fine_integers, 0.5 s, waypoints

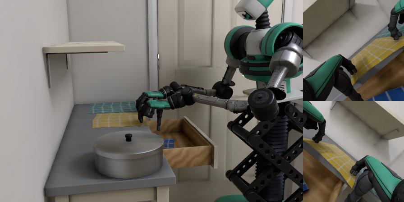R 604 -147 835, 57 11 -81, 80 16 58, 63, tips 6 -19 119, 21 60 126, 4 60 125, -10 42 60, -22 41 54. L 618 51 835, 52 -8 -85, -84 16 -53, 68, tips 10 23 118, 21 -59 126, 4 -60 126, -10 -40 66, -21 -39 60. Base. Camera 801 1386 1211, -16 -97 -21, -99 16 -2
60395,-14724,83486,16904,20585,6574,6329,597,-1854,11939,2108,5981,12561,408,5969,12516,-982,4178,5986,-2183,4065,5443,61756,5055,83515,-17353,20876,-5758,6777,1029,2311,11806,2090,-5948,12565,420,-5984,12551,-979,-4045,6623,-2137,-3937,5960,0,0,0

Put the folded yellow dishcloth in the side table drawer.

61198,-14761,82834,17060,20778,6307,6314,596,-1810,11980,2115,5996,12584,385,5914,12521,-993,4170,5914,-2159,4067,5451,62906,5165,82875,-17563,21108,-5401,6751,1021,2322,11792,2091,-5928,12559,437,-5970,12547,-984,-4059,6615,-2153,-3897,6005,9,-3,-2
